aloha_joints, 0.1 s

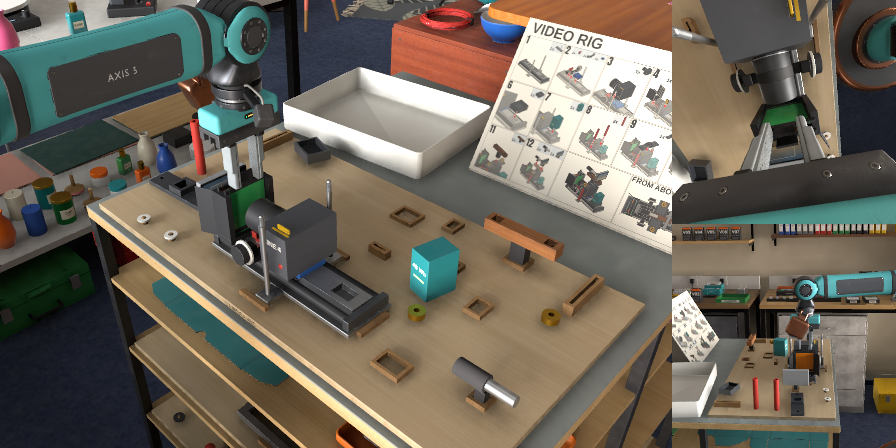R joints 11 -8 101 0 87 -84, 562 -99 150, 1 0 -100, -95 30 0, 32. Base. Camera -151 -637 665, 73 39 -57, 47 -88 -1
[0.197, -0.147, 1.763, 0.006, 1.519, -1.464, 0.29, 0.000, 0.000, 0.000]

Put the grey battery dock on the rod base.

[0.197, -0.147, 1.763, 0.006, 1.519, -1.464, 0.29, 0.000, 0.000, 0.000]
